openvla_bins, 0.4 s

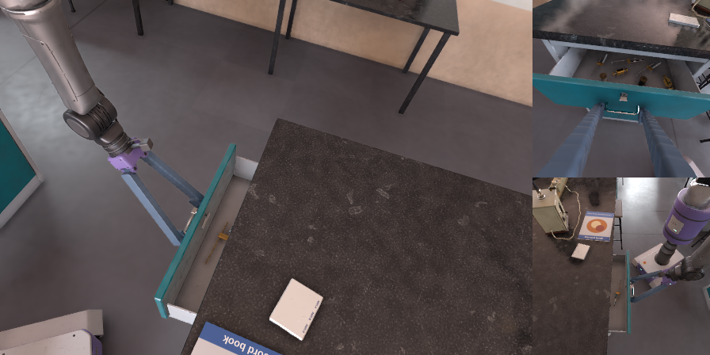R -233 128 1064, 42 66 62, -28 75 -60, 112. Camera 1703, 13 -59 -80

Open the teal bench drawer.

61 106 133 128 128 128 139
